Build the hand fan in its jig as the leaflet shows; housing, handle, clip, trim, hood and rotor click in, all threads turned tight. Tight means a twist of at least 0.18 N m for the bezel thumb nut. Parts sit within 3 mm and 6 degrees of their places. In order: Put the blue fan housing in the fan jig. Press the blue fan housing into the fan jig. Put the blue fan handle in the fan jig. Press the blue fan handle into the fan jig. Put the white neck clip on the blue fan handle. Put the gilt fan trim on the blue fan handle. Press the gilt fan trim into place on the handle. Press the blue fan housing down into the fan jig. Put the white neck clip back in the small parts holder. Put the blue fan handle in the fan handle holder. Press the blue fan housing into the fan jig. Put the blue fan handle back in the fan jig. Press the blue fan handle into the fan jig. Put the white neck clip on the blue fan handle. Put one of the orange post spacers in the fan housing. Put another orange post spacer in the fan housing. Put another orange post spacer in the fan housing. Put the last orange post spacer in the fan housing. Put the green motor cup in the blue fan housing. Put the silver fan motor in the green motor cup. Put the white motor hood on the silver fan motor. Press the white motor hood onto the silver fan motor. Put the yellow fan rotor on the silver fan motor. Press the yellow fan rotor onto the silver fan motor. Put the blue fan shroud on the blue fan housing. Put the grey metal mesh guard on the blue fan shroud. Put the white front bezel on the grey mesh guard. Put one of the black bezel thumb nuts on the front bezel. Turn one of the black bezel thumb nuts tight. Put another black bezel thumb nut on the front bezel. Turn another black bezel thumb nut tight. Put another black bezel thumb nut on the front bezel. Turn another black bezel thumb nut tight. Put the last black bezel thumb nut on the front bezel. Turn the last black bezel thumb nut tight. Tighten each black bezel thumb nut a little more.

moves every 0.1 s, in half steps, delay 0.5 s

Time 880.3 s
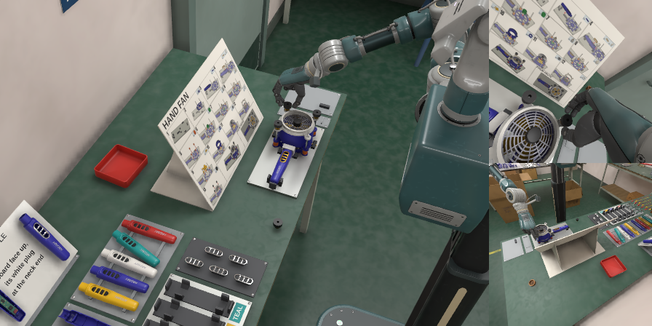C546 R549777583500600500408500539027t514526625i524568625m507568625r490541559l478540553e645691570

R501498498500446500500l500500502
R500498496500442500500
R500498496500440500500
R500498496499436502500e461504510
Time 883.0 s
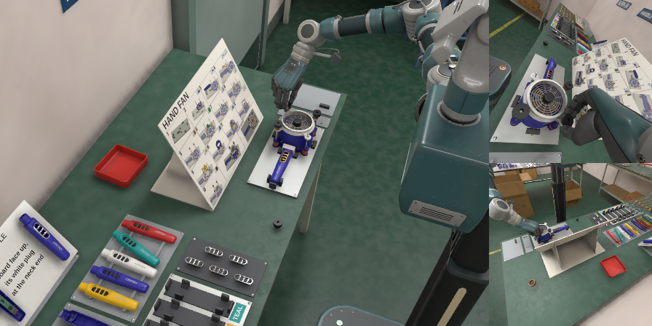C546 R549778583500600500434500425019t515530624i524564625m506563625r490540565l479539559e629695573

R501498498500504500500m500493498l500500498
R501498498500516500500t502517495i499491497r500501497l500501498
R502496496500532500500l500501498
R502496496500546500500i498491497
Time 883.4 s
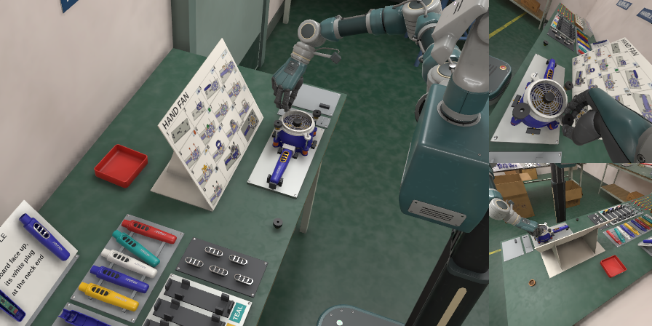C546 R549778583500600500434500425017t515531624i524564625m506563625r490540561l479540555e629695573

R501498498500556500500t504518494m500493497r499501498l500501499
R501498498502560501500t505519494i498490497m500492497l500501499
R501496498502562501500t507521493m500492496r500501499
R501498498500562500500r500502499
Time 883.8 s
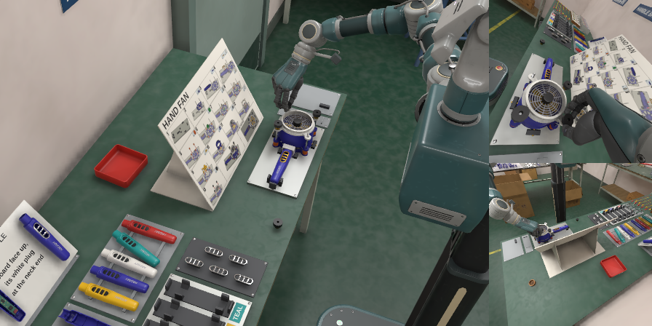C546 R549778583500600500428500430017t514531624i524564626m506563625r490541558l479540553e630694573

R501498498500560500500t507518494i498491497m499493497
R502498496500556500500t507520493i497490496m499492496
R502498496500552500500
R502498496500552500500t508520493i497489497
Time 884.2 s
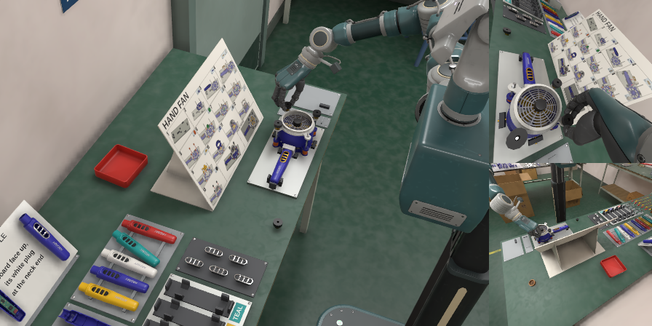C546 R549778583500600500407500463016t512532624i524563625m506563625r490542556l478541551e638693572

R502496496500552500500t509520493
R501496498500550500500
R501498498500544500500
R501498498502532501500
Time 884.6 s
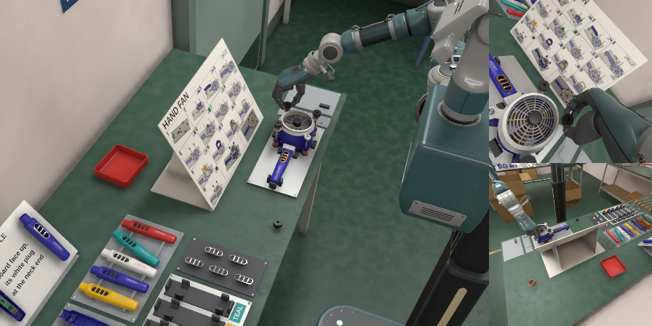C546 R549778583500600500400500503016t512532624i524563625m506563624r490543556l478542551e644691571

Rt511520493i498489496m500491497
R501496498500506500500
hold
hold
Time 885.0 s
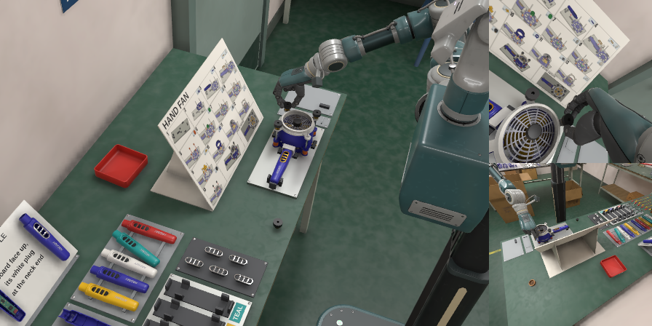C546 R549778583500600500407500536016t511532624i524563625m506563624r490543556l478542551e645691570

Rt507512497i499494498m499495498
Rt501501500i500499500m500499500
Rt500499500i500501500m500501500
R501498498t500499500i500502500m500502500
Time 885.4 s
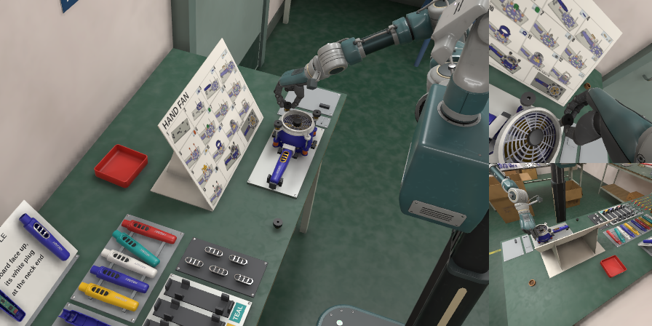C546 R549778583500600500411500545016t511532624i524563625m507563625r490543556l478542551e645691570

Rt501499500i500502500m500502500
Rt501498500i500503500m500503500
Rt501496500i500503500
Rt500497500
Rt502498500r500499502l500499501
Rt503499500i499500500r500498506l501498505
Rt503499500m500501500r500499504l500499504
Rt502499500r500497504l500499503
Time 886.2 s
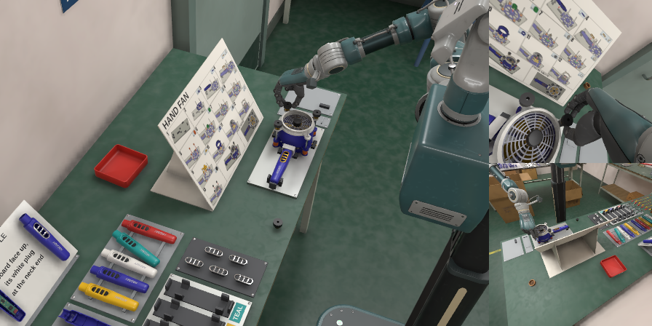C546 R549778583500600500411500546022t510529624i524566625m507566625r490543556l478542551e644691570

Rr500498504l500500502
Rt501500500
Rl501500502
R500486496t502495500i500504500m499504500r500500502
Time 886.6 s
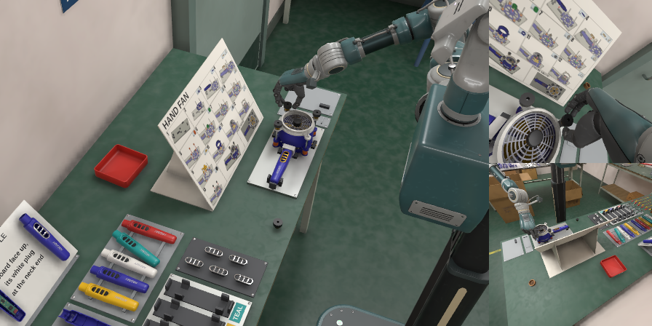C546 R549778583500600500411500546027t512526624i524568625m507568625r490542558l478540553e644691570

R499460491500498500500t502494500l500500502
R499440476502492501500m500503500r500501501
R497442445500480500500t500499500r500501501
R493462419500470500500i500501500
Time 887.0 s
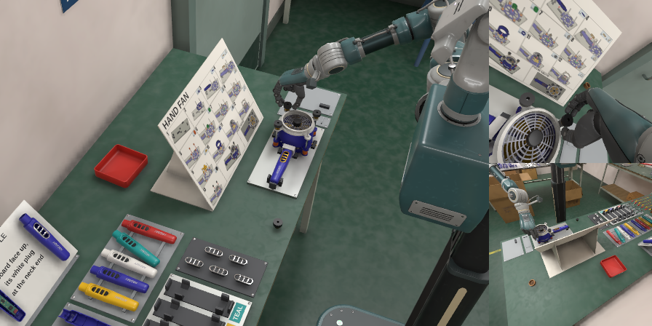C546 R549778583500600500411500546028t514526624i523568625m507568625r490539564l478540556e644691570

R488492404500464500500l501499501
R490514400500462500500
R491522398500462500500
R491522398500462500500
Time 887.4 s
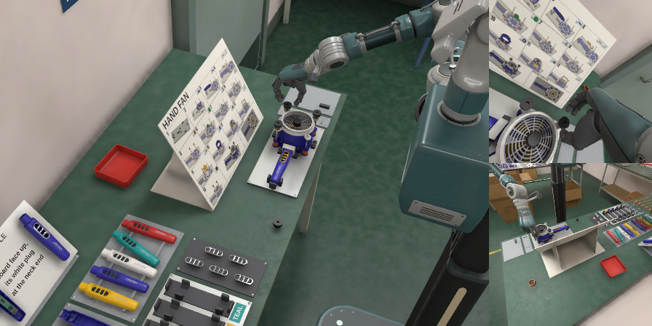C546 R549771581500600500410500544036t515520624i523571625m506572625r490540565l478540558e647690570

R491522398500462500500
R490522400500462500500
R490522400498462499500
R491522398498462499500e445516507
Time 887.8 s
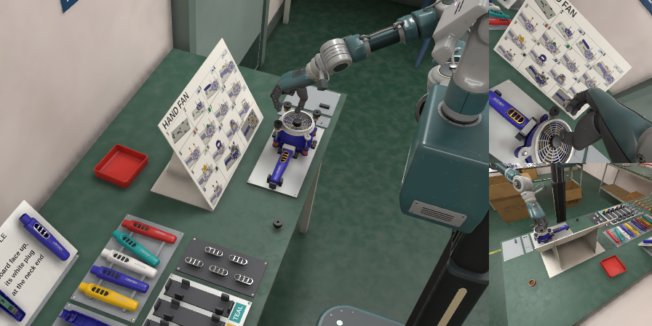C546 R547768563500600500402500521037t515521624i523572625m507572625r490540566l479539560e647690570

R490522400500462500500e439514507
R490520400500462500500
R491522398500462500500
R492522399500462500500
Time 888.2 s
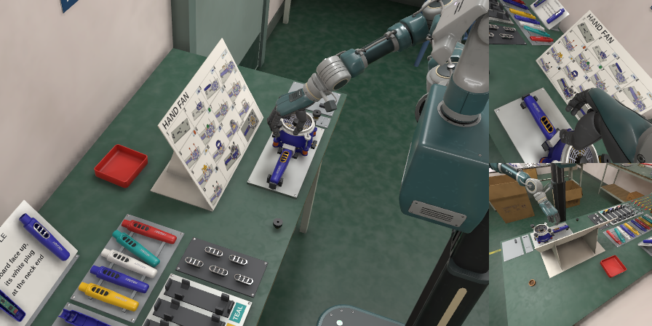C546 R544773543500600501400500494037t515521624i523572625m507572625r490540566l479539560e640693572

R492522401500462500500
R492522401500462500500
R491522403500462500500
R492518412500466500500e418518479
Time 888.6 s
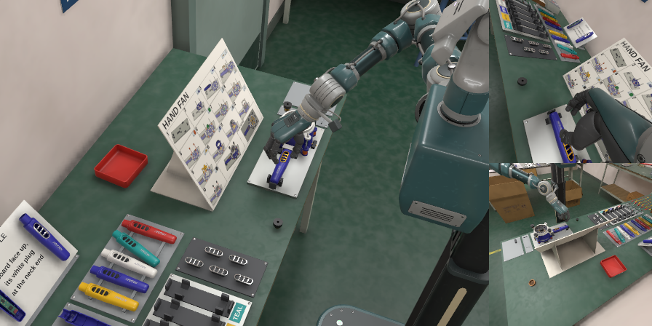C546 R542778523500600500405500467037t515521624i523572625m507572625r490540566l479539560e627697573

R493514428500474500500
R494510448499482502500
R499506465498488499500
R500502480500492500500
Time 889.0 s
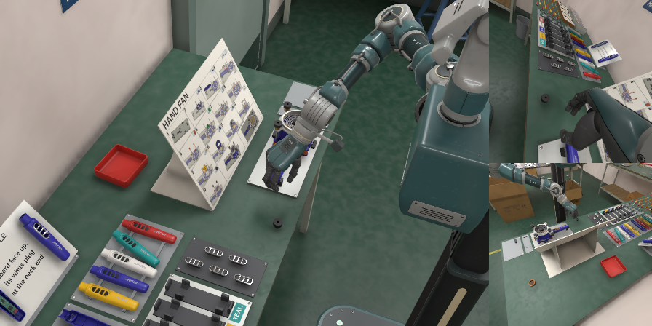C546 R539782502500600500418500443037t515521624i523572625m507572625r490540566l479539560e611703572

R499500491
hold
hold
hold
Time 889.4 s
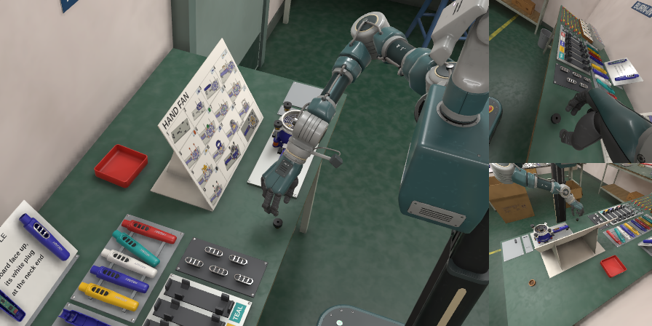C546 R537786487500600500431500428037t515521624i523572625m507572625r490540566l479539560e596707568

hold
R502524496
R502546496
R502552496
R501542498
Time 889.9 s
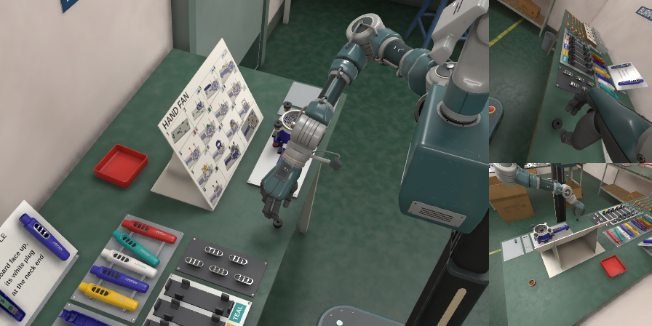C546 R537786485500600500434500425037t515521624i523572625m507572625r490540566l479539560e594707567

R501530498
R501520498
hold
hold
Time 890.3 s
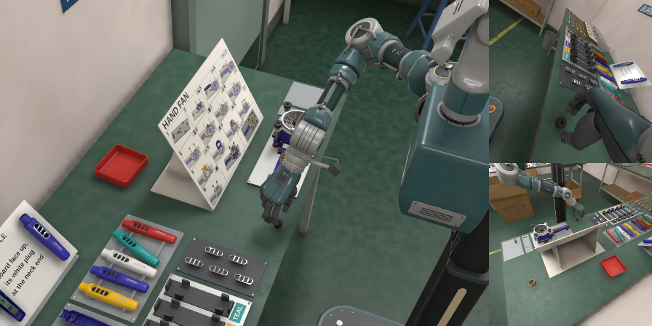C546 R537792485500600500433501425037t515521624i523572625m507572625r490540566l479539560e594710566

hold
hold
hold
Rt500504500i500495500m500495500
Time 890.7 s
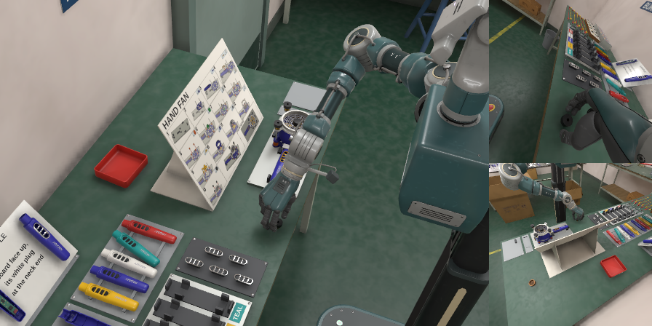C546 R537798485500600500433500425037t515521624i523572625m507572625r490540566l479539560e593714565

hold
Rt500504500i500495500m500495500
Rt500504500i500495500m500495500
Ri500495500m500495500
Rt500503500i500495500m500495500
Rt499504500i500494500m500495500
Rt500499500i500499500m500495500
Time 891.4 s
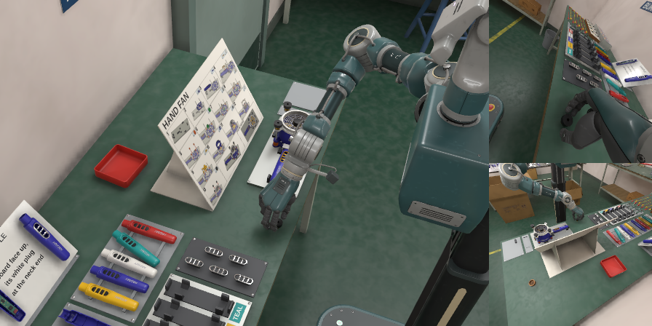C546 R537798485500600500434500425030t515524624i523569625m507569625r490540566l479539560e593714565

Rt500501500i500498500m500499500
Rt501507499i499496499m500498499r500500499l500500499
Rt501513497i499494498m499497498r500500497l500500497
Rt501510497i499495498l501500497
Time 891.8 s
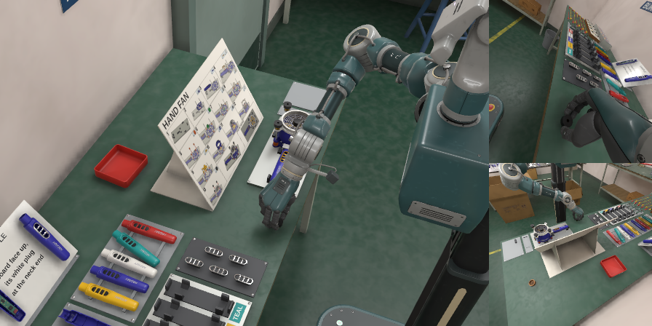C546 R537798485500600500433500425021t515527624i524564626m507563625r490540566l479539560e593714565

R503492499t501511497r500500497
R505478504i499494498r500500497l501501497
R511464524t501510498
R521460554m500496498r500500497l500500498
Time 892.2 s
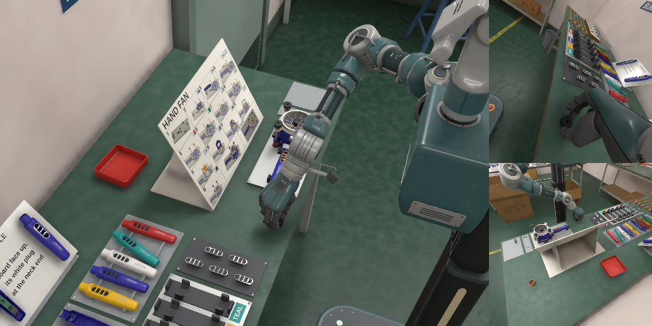C546 R537798485500600500433500425020t515526625i524562626m507561626r490540566l479539559e593714565

R529460580i499493498r500500497l500500498e561426535
R533460592t501511497l500500498
R534458595t501513496m500496498r500501497l500501498
R535458593t502514496i499492497m500495498e599450518
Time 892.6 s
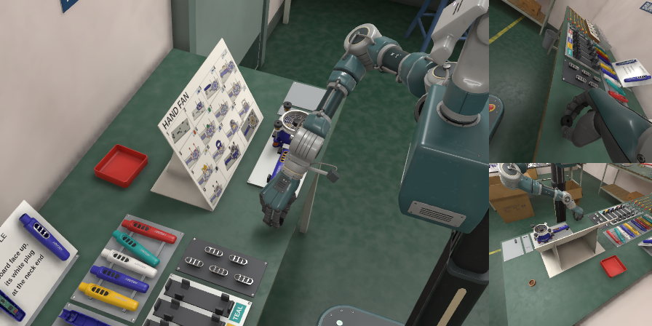C546 R538796486500600500434500425018t515528624i524562626m506560625r490540562l479539556e594713565

R535460593l500501499e607474508
R537460594r499501499l500501499e606480501
R537460594
R534458595
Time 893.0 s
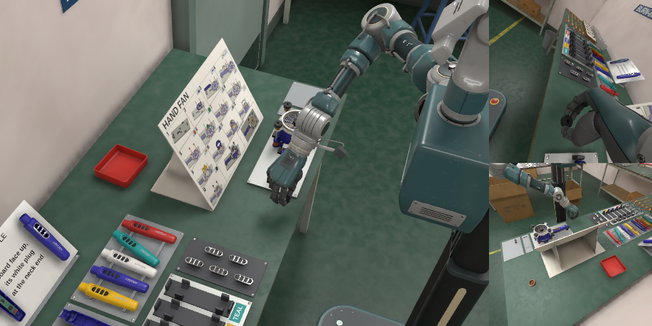C546 R543788501500600500433500425018t515528624i524562626m506560625r491540559l479540553e606699572

R534460595r500502499l500501500
R536460595
R533472587
R527488574
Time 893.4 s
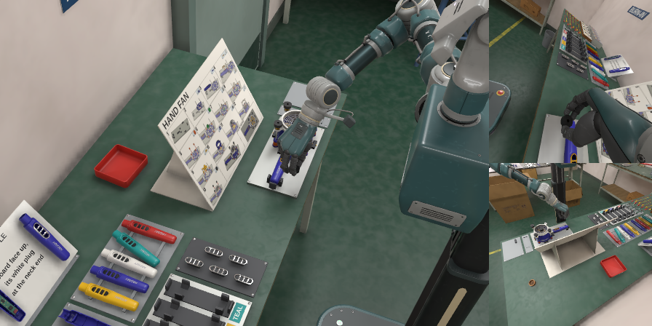C546 R550780521500600500433500426017t515529624i524562625m506560625r490541557l479541551e627692573

R518506551
R510514524
R504514506
hold
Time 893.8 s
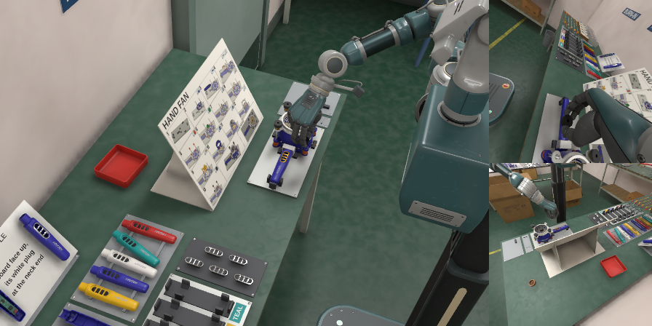C546 R558771541500600500433500426017t515529624i524562625m506560625r490543556l478542551e645690570

hold
hold
hold
hold
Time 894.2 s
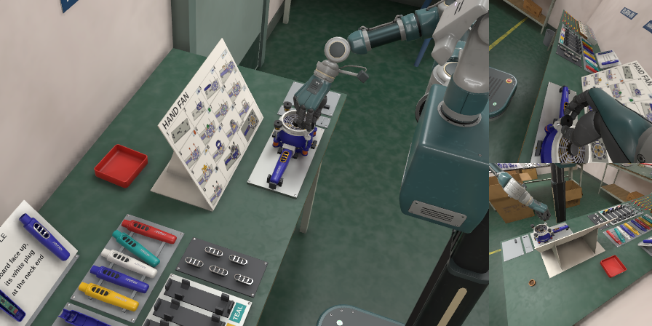C546 R562771552500600500433500425017t515529624i524562625m506560625r490543556l478542551e649690569

R500506496
R498514495501500498500
R498518495
R500516496
R502512496
R502508496
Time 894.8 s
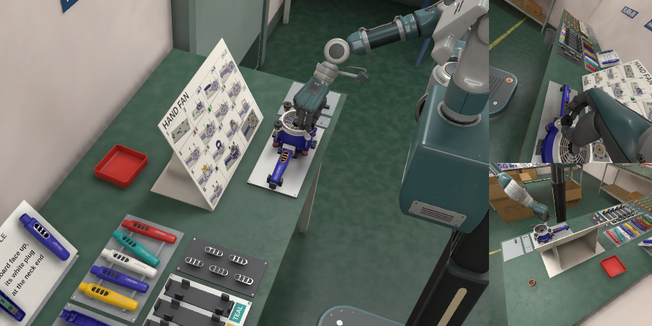C546 R562772553500600500433500425017t515529624i524562625m506560625r490543556l478542551e649690569

R501504498
R501502498
hold
hold
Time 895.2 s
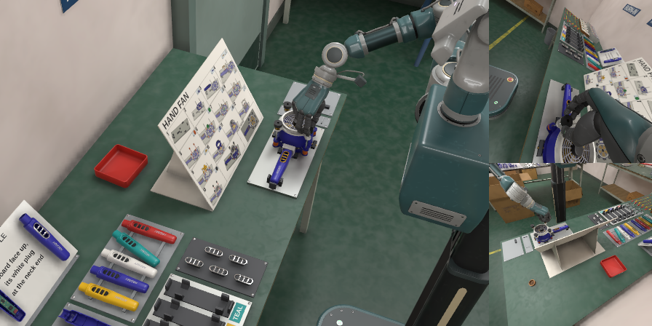C546 R561776552501600500433501425017t515529624i524562625m506560625r490543556l478542551e647690570

hold
R503500499500514500500
R504500500500530500500
R504500500502550501500
R504500500502566501500
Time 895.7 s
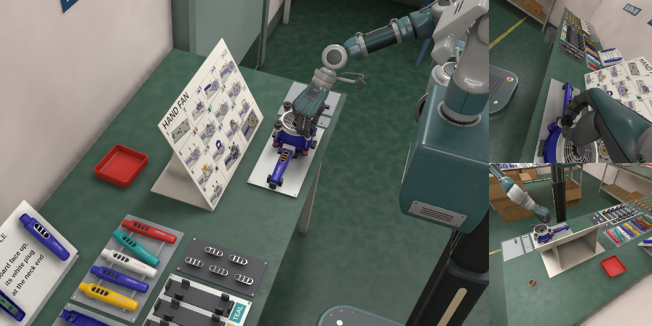C546 R562777552501600501433501425017t515529624i524562625m506560625r490543556l478542551e646690570

R504500500500568500500
R503500497500562500500
R503500497502556501500t503512497i498490497
R503498497502554501500
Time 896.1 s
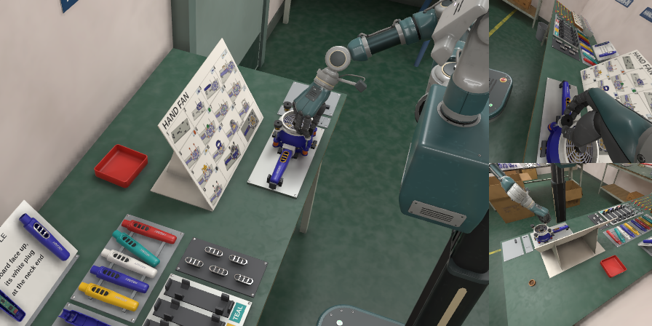C546 R562777552501600500424501435017t514529624i524562625m506561625r490543556l478542551e648690569

R503500497500556500500
R503500497500558500500
R503498497502558501500
R503498497502550501500
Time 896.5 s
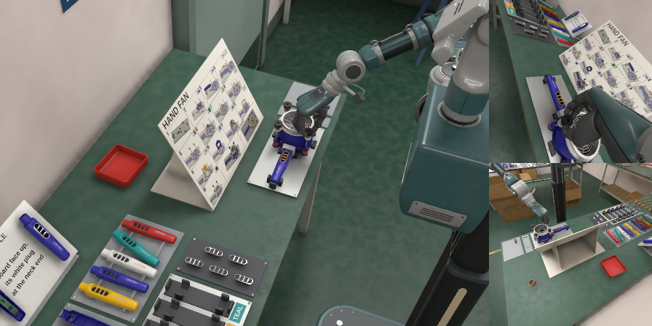C546 R562777553501600500403501476017t514530624i524562625m506561625r490543556l478542551e655689567

R502498496502540501500
hold
R502498496501508498500
hold
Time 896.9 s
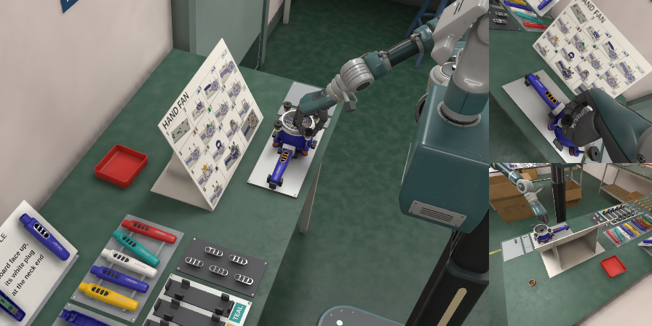C546 R562777553501600500401501514017t514530624i524563625m506561625r490543556l478542551e657689566

hold
Rt503509498i498492498m500495498
Rt501503499i499497499m500498499
Rt500499500i500501500m500501500
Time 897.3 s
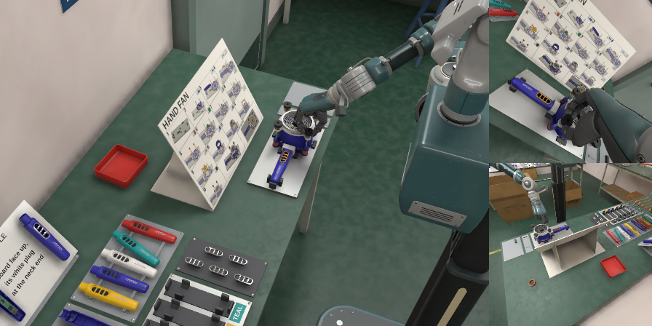C546 R562777553500600500407500536017t515530624i524562625m506561625r490543556l478542551e655690567

Rt500499500m500501500
Rt500498500i500502500m500502500
Rt500498500i500502500m500502500
Rt500497500i500503500m500503500
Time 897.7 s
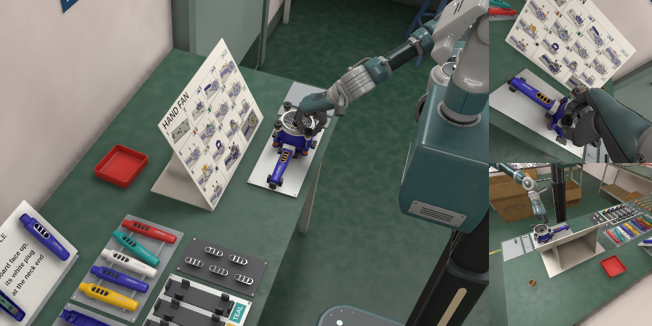C546 R562777553501600500407501537018t515529624i524563626m506561625r490543556l478542551e654690567

Rt500499500
R501500498i500502500m500503500r500499502l500499501
Rr500498504l500498503
R501500498500498500500r500497505l501498506
R502496496500486500500m500501500r500499506l500499504
R502494496500472500500t501499501r500500504l500500502
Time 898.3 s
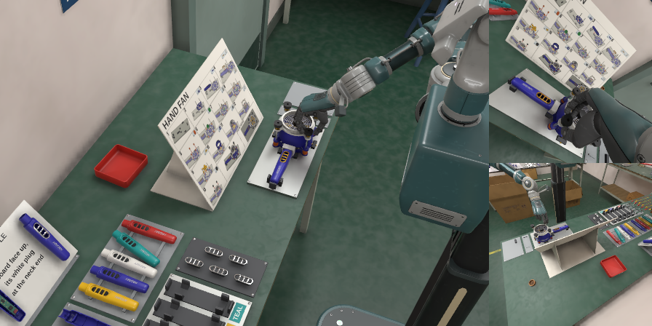C546 R562777552501600500407501537024t514526624i524567626m506565625r490543556l478542551e654690567

R501496498500458500500r500501503l500500502
R501498498500448500500r500500502
R501498498500444500500r500500502
R500498500500444500500l501500501
